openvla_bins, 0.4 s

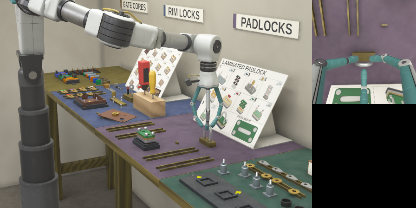R 185 77 1806, 1 96 27, 7 -27 96, 30, tips 0 -21 200, 18 11 200, -18 11 200. Base. Camera 628, -1 -96 -26

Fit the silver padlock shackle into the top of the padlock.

128 128 128 128 128 128 28 128 133 128 125 126 128 131 126 128 128 128 128
